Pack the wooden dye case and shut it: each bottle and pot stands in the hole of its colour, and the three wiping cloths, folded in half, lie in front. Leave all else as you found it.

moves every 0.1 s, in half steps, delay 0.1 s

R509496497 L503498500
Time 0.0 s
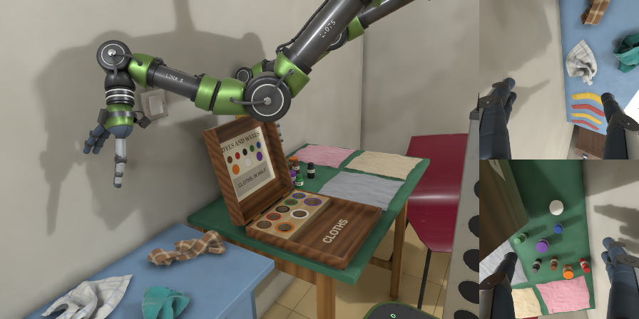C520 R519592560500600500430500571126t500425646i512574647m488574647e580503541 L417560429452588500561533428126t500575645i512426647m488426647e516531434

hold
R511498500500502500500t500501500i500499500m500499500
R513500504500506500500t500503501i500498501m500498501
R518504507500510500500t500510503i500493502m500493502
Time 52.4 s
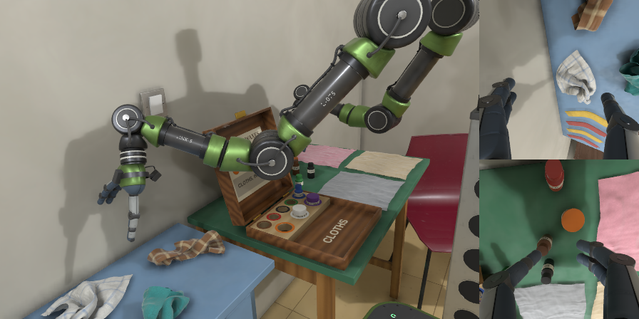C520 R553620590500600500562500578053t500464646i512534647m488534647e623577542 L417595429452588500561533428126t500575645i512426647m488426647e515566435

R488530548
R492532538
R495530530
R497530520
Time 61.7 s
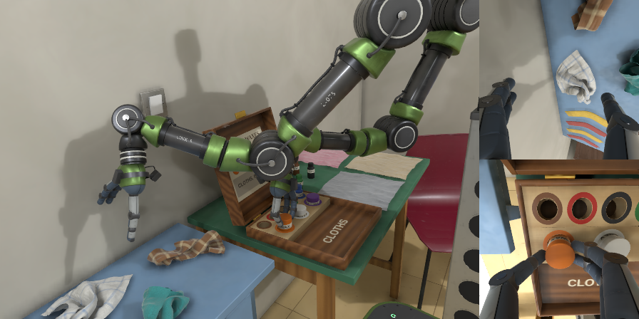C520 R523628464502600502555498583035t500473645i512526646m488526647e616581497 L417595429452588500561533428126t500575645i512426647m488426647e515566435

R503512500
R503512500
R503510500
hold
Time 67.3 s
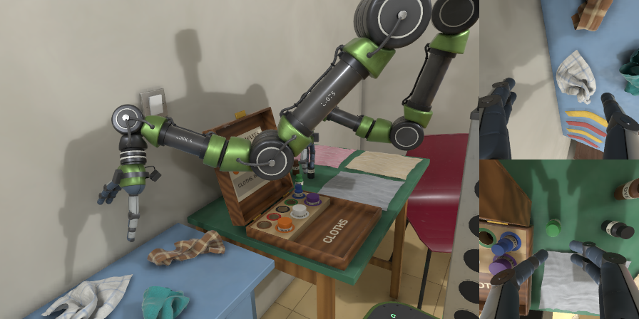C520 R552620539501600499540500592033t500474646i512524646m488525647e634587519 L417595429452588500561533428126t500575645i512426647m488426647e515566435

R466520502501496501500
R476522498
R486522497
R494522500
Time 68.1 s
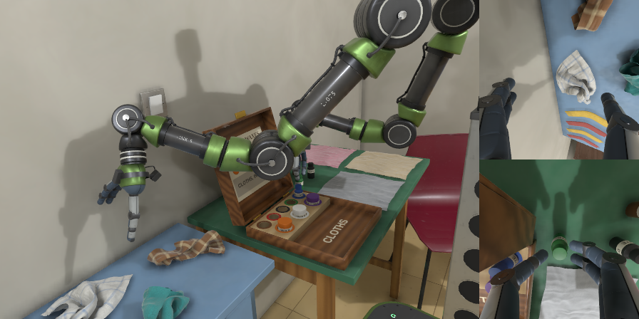C520 R547627539500600500538500593033t500474646i512524646m488525647e631586519 L417595429452588500561533428126t500575645i512426647m488426647e515566435

R501502499
hold
R503500500
Rt500505500i500495500m500494500
hold
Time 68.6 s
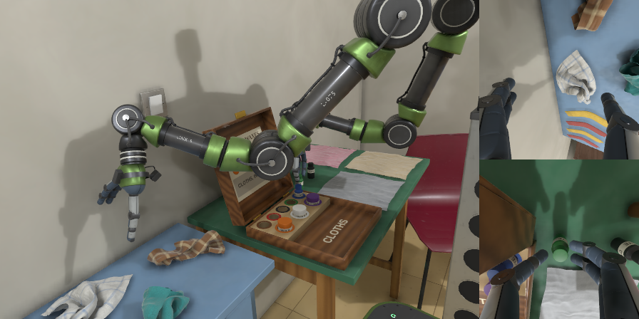C520 R546627539500600500538500593033t500474646i512524646m488525647e631586519 L417595429452588500561533428126t500575645i512426647m488426647e515566435

Rt500505500i500495500m500494500
Rt500505500i500495500m500494500
Rt500505500i500495500m500494500
Rt500505500i500495500m500494500
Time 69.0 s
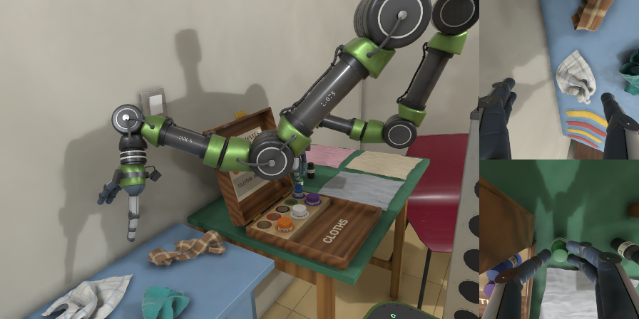C520 R546627539500600500538500592020t500481646i512518647m488517647e631586519 L417595429452588500561533428126t500575645i512426647m488426647e515566435

Rt500505500i500495500m500494499
Rt500502499i500499500m500498499
Rt500506498i500497499m500495498
Rt500510496i500494497m500492497
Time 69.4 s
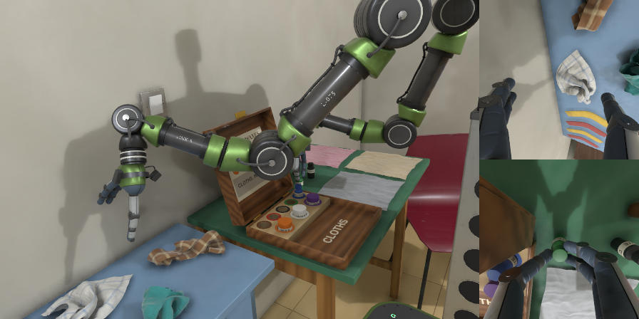C520 R546627539500600500538500592015t500483646i512516647m488515647e631586519 L417595429452588500561533428126t500575645i512426647m488426647e515566435

Rt500512495i500492496m500490496
hold
Ri500491497m500490496
hold
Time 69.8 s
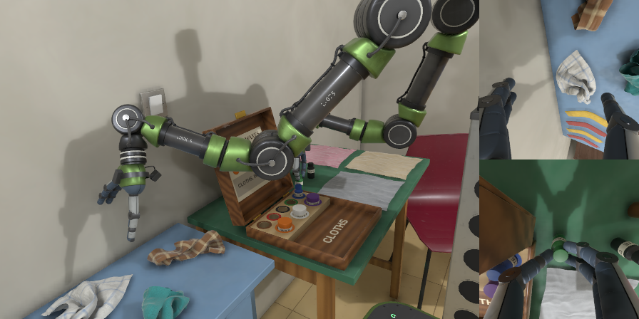C520 R546627539500600500538500592013t500484645i512515646m488514647e631586519 L417595429452588500561533428126t500575645i512426647m488426647e515566435

hold
hold
R503496500
R503494500
R503488500
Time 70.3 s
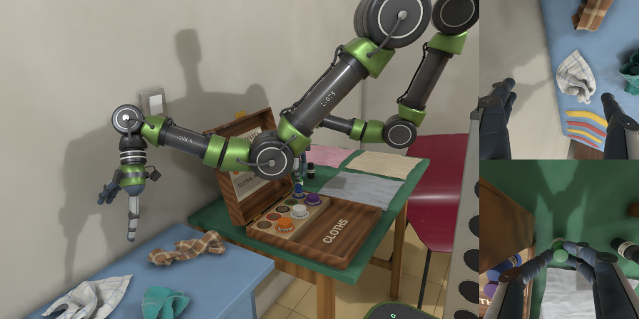C520 R546627539500600500538500592013t500484645i512515646m488514647e631586519 L417595429452588500561533428126t500575645i512426647m488426647e515566435

R504482501
R507474502500502500500
R511468500500504500500
R520460497500508500500
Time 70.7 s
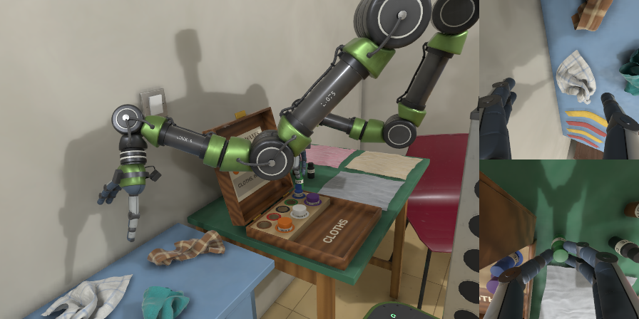C520 R547624539500600500538500592013t500484645i512515646m488514647e631586519 L417595429452588500561533428126t500575645i512426647m488426647e515566435

R530454493500510500500
R540450486500516500500
R547448477500518500500
R547452463500520500500
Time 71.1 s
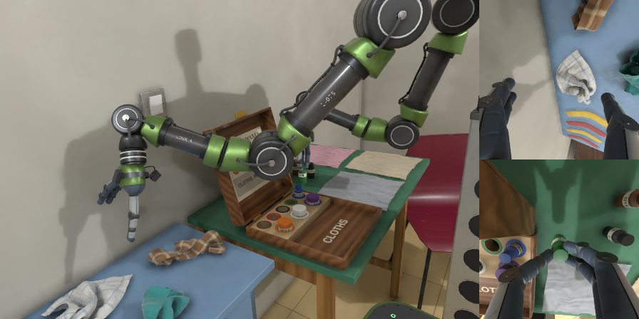C520 R551617538500600500545500589013t500484645i512515646m488514647e635588518 L417595429452588500561533428126t500575645i512426647m488426647e515566435

R542456451500518500500
R533464440500516500500
R522470431499514499500
R507478427499510499500
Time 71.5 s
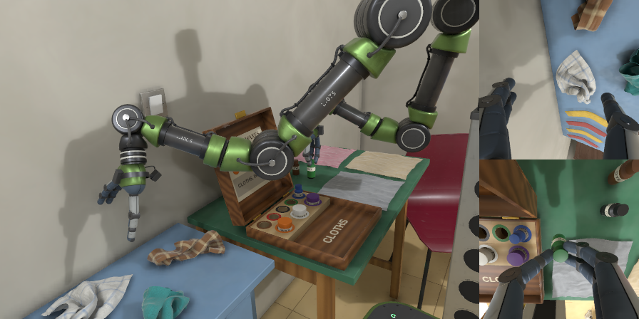C520 R558609529500600501554500584013t500484645i512515646m488514647e641589513 L417595429452588500561533428126t500575645i512426647m488426647e515566435

R491482425500508500500
R474488427
R461492429
R453496434
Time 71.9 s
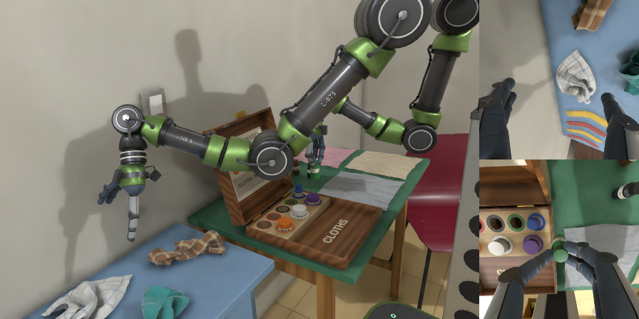C520 R556607517500600501558499582013t500484645i512515646m488514647e640589511 L417595429452588500561533428126t500575645i512426647m488426647e515566435

R449498438
R446502447
R444506457
R442510469499500501500
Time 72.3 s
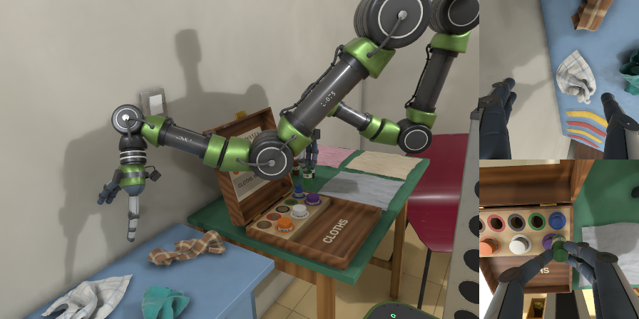C520 R547607506501600501558499582013t500484645i512515646m488514647e633588510 L417595429452588500561533428126t500575645i512426647m488426647e515566435

R445514478
R452518485
R463522491
R476526495
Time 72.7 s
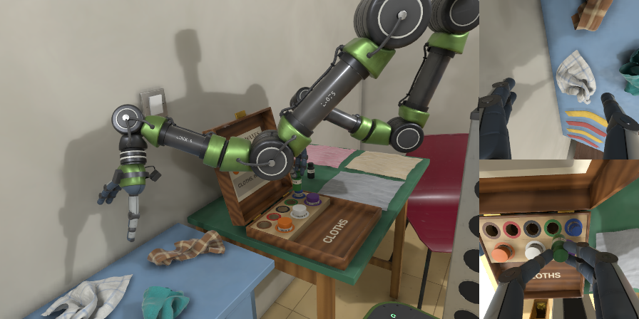C520 R537610503501600500558499582013t500484645i512515646m488514647e627586510 L417595429452588500561533428126t500575645i512426647m488426647e515566435

R484526498
R492526500
R496526501
R499522501
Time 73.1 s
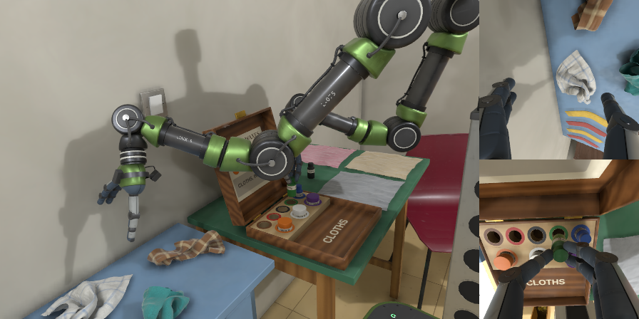C520 R534614502500600500558500582013t500484645i512515646m488514647e626585510 L417595429452588500561533428126t500575645i512426647m488426647e515566435

R500518503
R501512501
R500508500
hold
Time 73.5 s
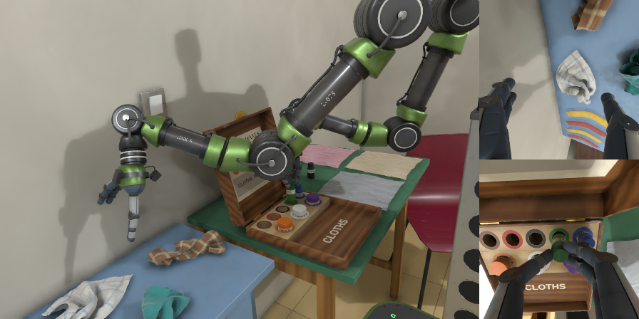C520 R533618503500600500558500582013t500484645i512515646m488514647e627586510 L417595429452588500561533428126t500575645i512426647m488426647e515566435

hold
R503498500
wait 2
R503500500501500499500
R503500500503500497500
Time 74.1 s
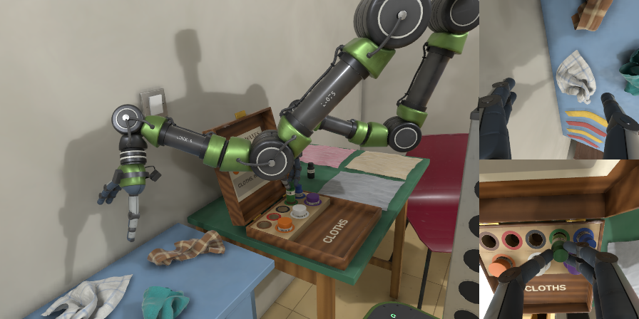C520 R533618502500600500558500582013t500484645i512515646m488514647e626586510 L417595429452588500561533428126t500575645i512426647m488426647e515566435

R501502499
R501502499503500497500
R501504499
R501504499
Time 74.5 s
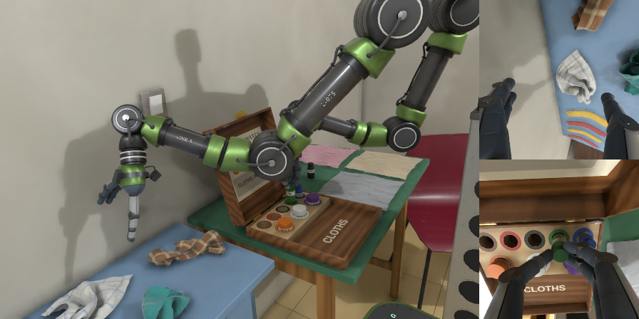C520 R533619502502600502558497582013t500484645i512515646m488514647e626585509 L417595429452588500561533428126t500575645i512426647m488426647e515566435

R504506499
R503508500
R503508500
R503510500
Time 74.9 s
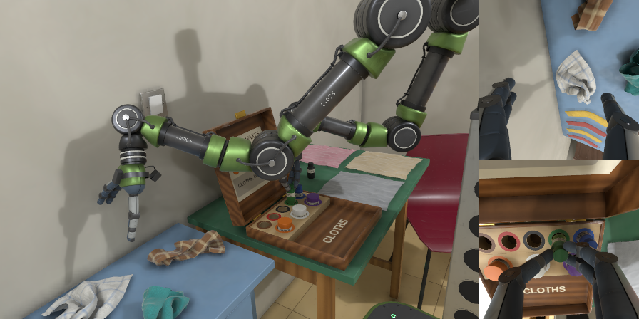C520 R533620502502600502558497582013t500484645i512515646m488514647e626585509 L417595429452588500561533428126t500575645i512426647m488426647e515566435

R503510500
R503512500t500509497m500489496
R503514500
R503514500
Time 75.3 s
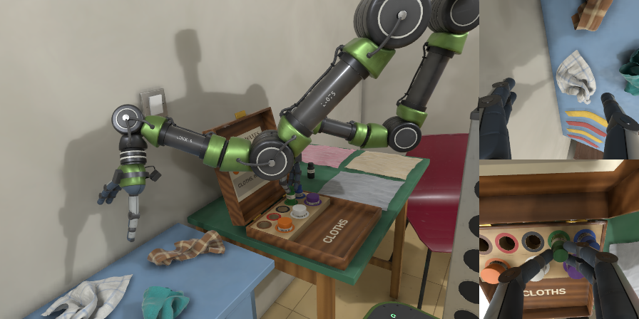C520 R533622502502600502558497582013t500484645i512515646m488514647e626586509 L417595429452588500561533428126t500575645i512426647m488426647e515566435

R503514500
R503512500
R503512500
R503510500
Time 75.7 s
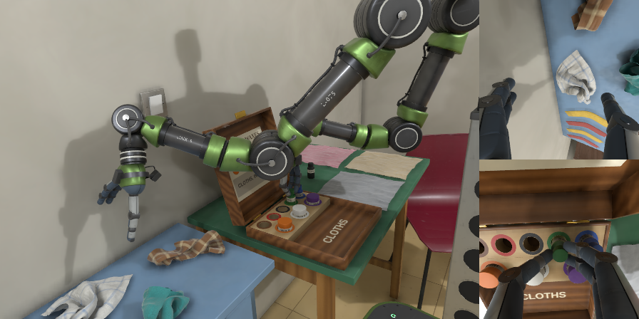C520 R533625502502600502558497582013t500484645i512515646m488514647e627586509 L417595429452588500561533428126t500575645i512426647m488426647e515566435

hold
R501502499
hold
hold
hold
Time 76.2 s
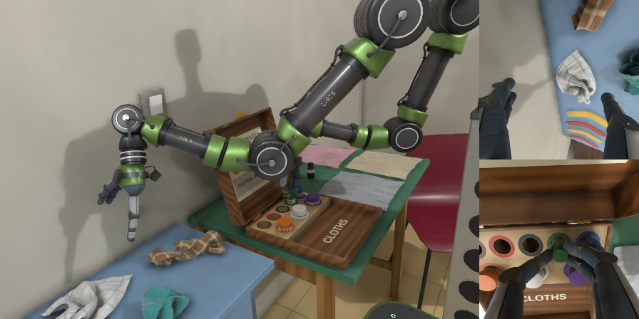C520 R533626502502600502558497582013t500484645i512515646m488514647e627586509 L417595429452588500561533428126t500575645i512426647m488426647e515566435

R503500500t500508497i500493497m500492497
Rt500503499i500498499m500497499
Rt500499500i500501500m500501500
Rt500498500i500502500m500502500
Rt500497500i500503500m500503500
Rt500496500i500504500m500504500
Rt500496500i500505500m500506500
Ri500503500m500504500
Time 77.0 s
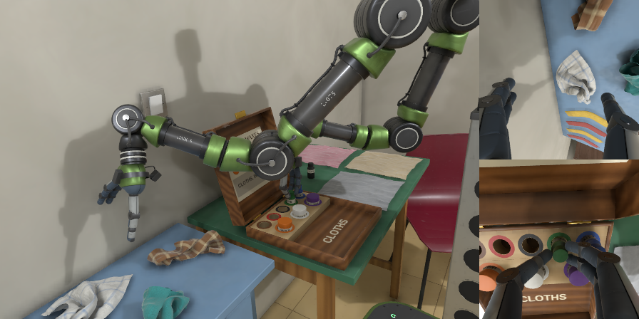C520 R533626502502600502558497582021t500480645i512519646m488518647e627586509 L417595429452588500561533428126t500575645i512426647m488426647e515566435

hold
hold
R503496500
R503492500
R503484500
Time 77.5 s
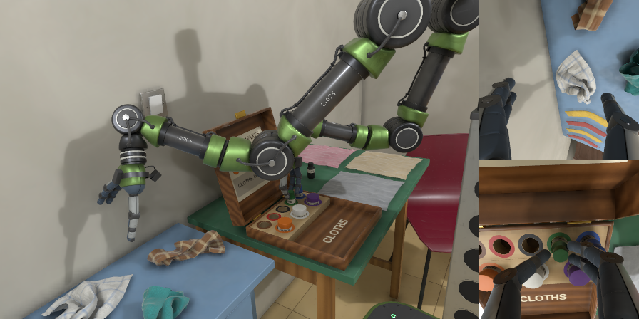C520 R533626502502600502558497582026t500478646i512521646m488521647e627586509 L417595429452588500561533428126t500575645i512426647m488426647e515566435

R503474500
R503466500
R503466500
R503472500
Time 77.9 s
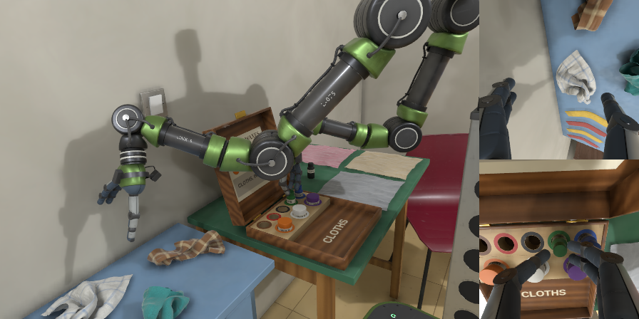C520 R533621502502600502558497582026t500478646i512521646m488521647e626586509 L417595429452588500561533428126t500575645i512426647m488426647e515566435

R503482500
hold
hold
hold
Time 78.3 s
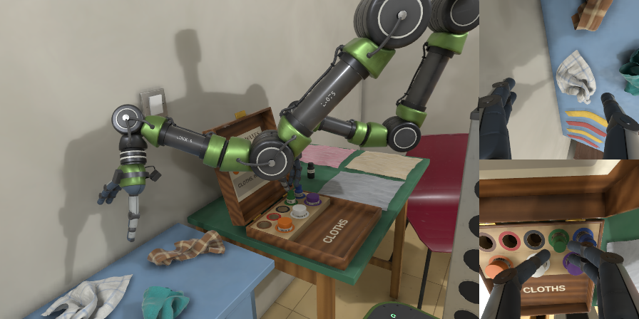C520 R533619502502600502558497582026t500478646i512521646m488521647e626585509 L417595429452588500561533428126t500575645i512426647m488426647e515566435

R506498503
R514496506t500499500i500501500
R527492513
R539490520499502501500i500502500m500501499
R553486532t500499500
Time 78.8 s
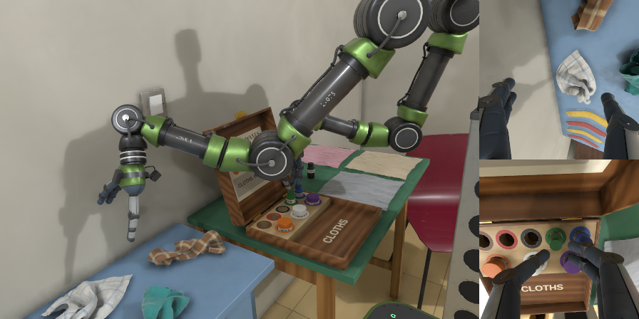C520 R536618504502600502558497582027t500477646i512522646m488521647e628586510 L417595429452588500561533428126t500575645i512426647m488426647e515566435

R566486542497502503500t500499500m500502500
R573486552497504503500t500499500
R578490561497506503500t500499500i500501500
R578494569499508501500m500501500
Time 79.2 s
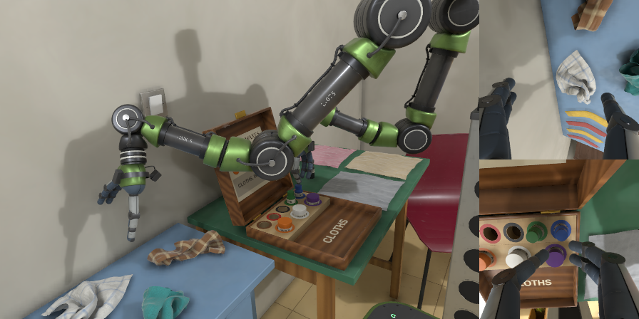C520 R549616514500600500560500580030t500476646i512523646m488523647e638589511 L417595429452588500561533428126t500575645i512426647m488426647e515566435

R575496575500508500500
R564498580501508499500
R552500586501508499500
R537502592
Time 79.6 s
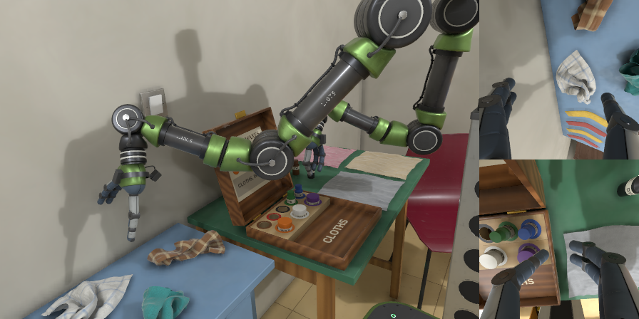C520 R559616526500600500563500577031t500475646i512524646m488523647e646590511 L417595429452588500561533428126t500575645i512426647m488426647e515566435

R528504598500504500500
R518504602
R511504603
R507504602
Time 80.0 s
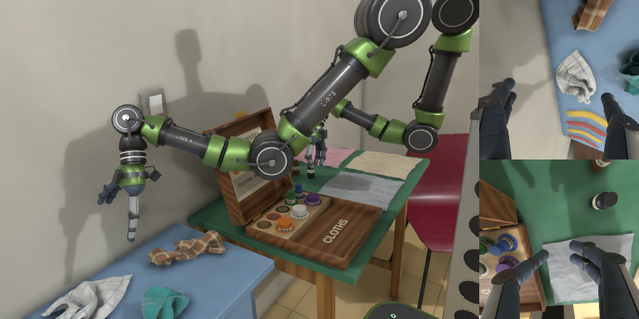C520 R562616543500600499565501576031t500475646i512524646m488523647e644590515 L417595429452588500561533428126t500575645i512426647m488426647e515566435

R507506599501500499500
R506510589
R506514578
R505520562
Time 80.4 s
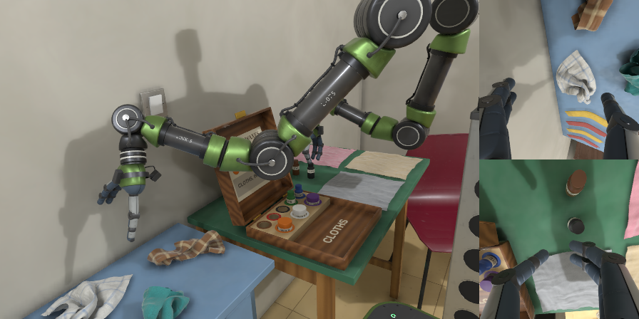C520 R563618558500600499565500576031t500475646i512524646m488523647e639588521 L417595429452588500561533428126t500575645i512426647m488426647e515566435

R503522550
R504526535
R502526525
R503526514
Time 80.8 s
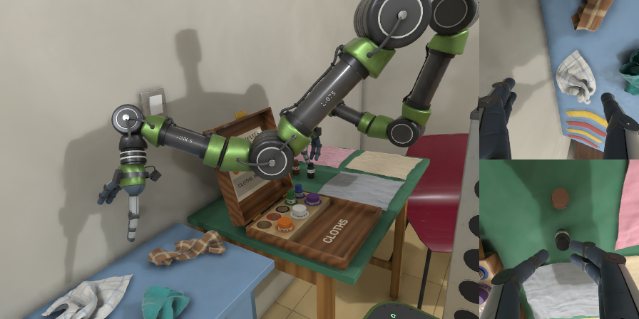C520 R563623566500600500565500576031t500475646i512524646m488523647e638587524 L417595429452588500561533428126t500575645i512426647m488426647e515566435

R503522509
R503518503
R503516500
R503512500
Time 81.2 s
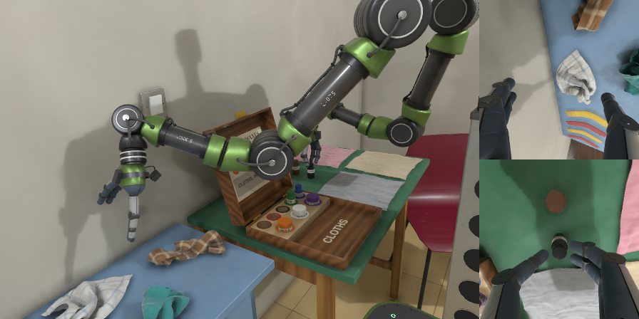C520 R563627567500600500565500576031t500475646i512524646m488523647e638587524 L417595429452588500561533428126t500575645i512426647m488426647e515566435

hold
R503502500
hold
Rt500505500i500495500m500495500
hold
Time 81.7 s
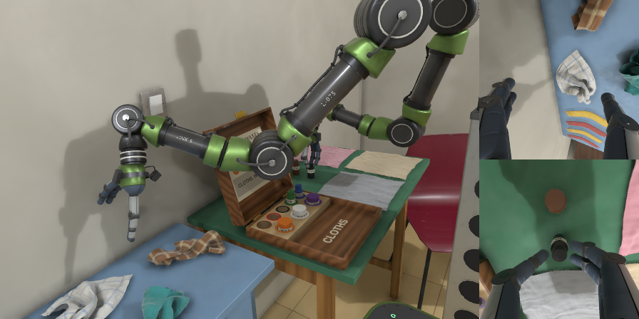C520 R563627567500600500565500576030t500476646i512523646m488523647e638587524 L417595429452588500561533428126t500575645i512426647m488426647e515566435

Rt500505500m500495500
Rt500505500i500495500m500495500
Rt500505500i500495500m500495500
Rt500505500i500495500m500495500
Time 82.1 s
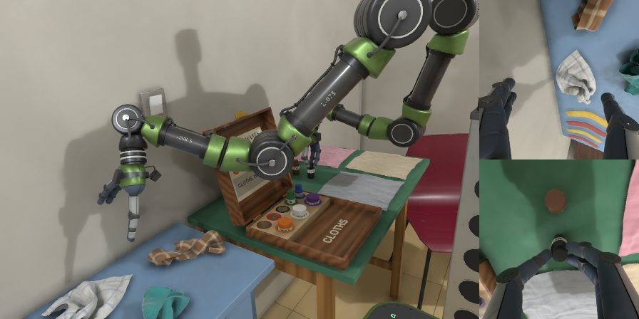C520 R563627567500600500565500576017t500482646i512517647m488517647e638587524 L417595429452588500561533428126t500575645i512426647m488426647e515566435

Rt500501500i500495500m500495500
Rt500503499i500498499m500498499
Rt500507497i500496498m500495498
Rt500512495i500493497m500493497
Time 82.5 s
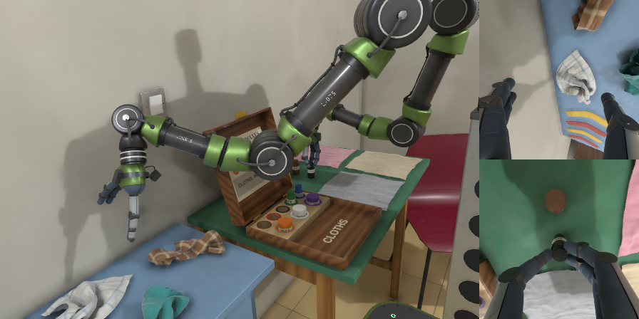C520 R563627567500600500565500576015t500483646i512516647m488515647e638587524 L417595429452588500561533428126t500575645i512426647m488426647e515566435

Rt500512495i500492497m500492497
hold
Ri500491497
Rm500491497
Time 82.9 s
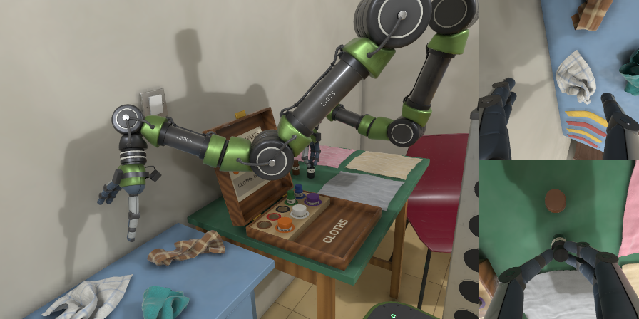C520 R563627567500600500565500576013t500485645i512516646m488515647e638587524 L417595429452588500561533428126t500575645i512426647m488426647e515566435

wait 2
R503496500
R503494500
R503488500
R501482499
R502474493
R500468483
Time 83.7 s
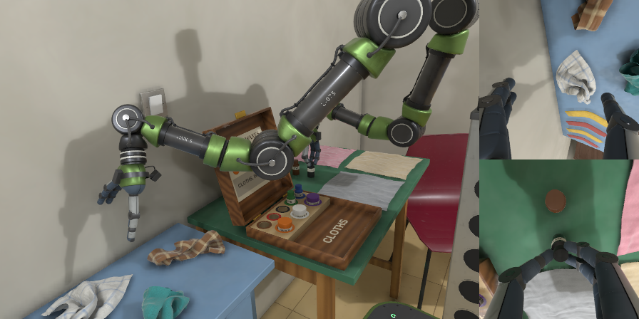C520 R563625566500600500565500576013t500485645i512516646m488515647e638587524 L417595429452588500561533428126t500575645i512426647m488426647e515566435

R501460466
R501454449
R502450431
R501450418
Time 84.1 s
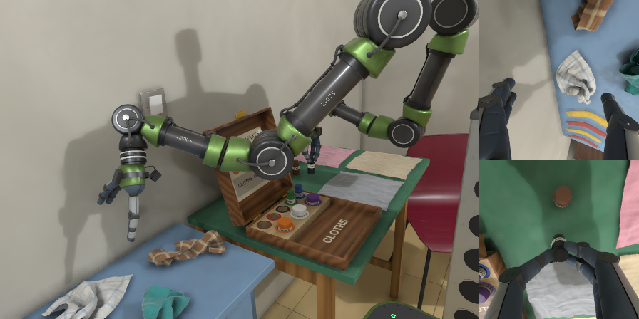C520 R563619561500600500565500576013t500485645i512516646m488515647e639588521 L417595429452588500561533428126t500575645i512426647m488426647e515566435

R501456410
R499460407
R497466402500498500500
R494470399499496501500
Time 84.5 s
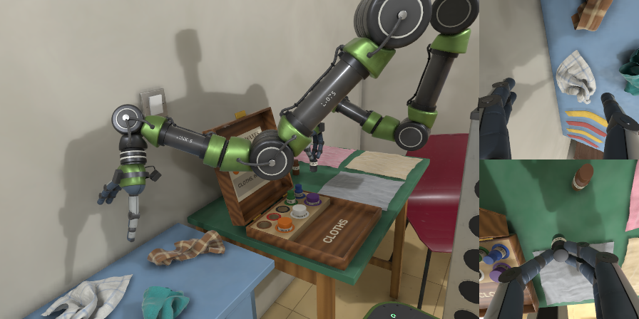C520 R562611545500600500565499576013t500485645i512516646m488515647e642589516 L417595429452588500561533428126t500575645i512426647m488426647e515566435

R493476398
R490482401497496500500
R482484404499496499500
R473488406500494500500t500509497m500491496
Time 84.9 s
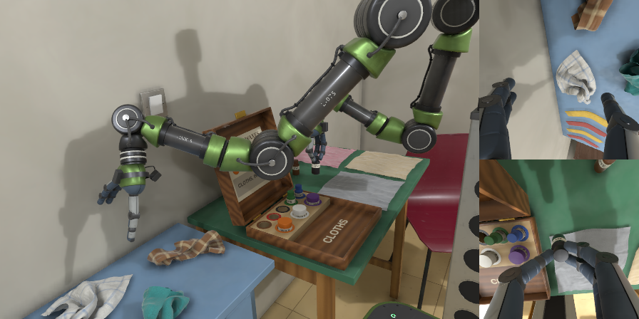C520 R560607528500600500563500578013t500485645i512516646m488515647e643590512 L417595429452588500561533428126t500575645i512426647m488426647e515566435

R459490409
R449494413499496501500
R442496417499496501500
R439496420499494501500
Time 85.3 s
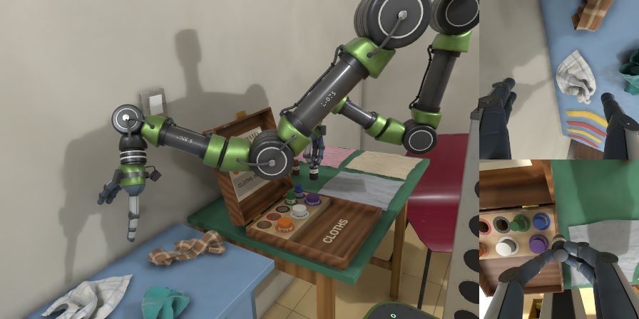C520 R553606513501600501561499579013t500484645i512515646m488515646e638589510 L417595429452588500561533428126t500575645i512426647m488426647e515566435

R438498424
R437500430499496501500
R439504440
R439508451499498501500
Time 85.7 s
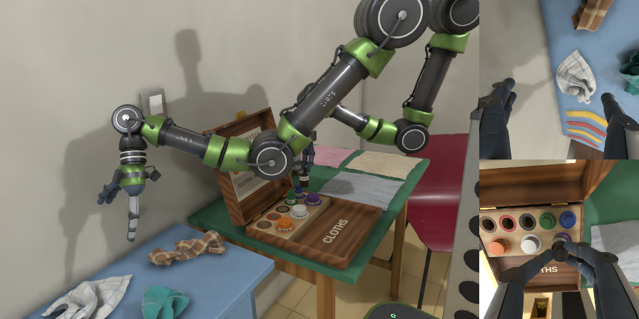C520 R542606500501600500559499581013t500484645i512515646m488514646e629587508 L417595429452588500561533428126t500575645i512426647m488426647e515566435

R438512462
R442516469
R448518478
R458520482
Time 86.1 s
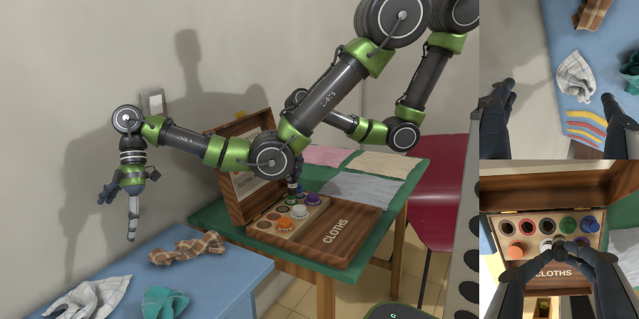C520 R531608493501600500558500581013t500484645i512515646m488514646e621584507 L417595429452588500561533428126t500575645i512426647m488426647e515566435

R470524490
R482528495
R492528500
R496526501
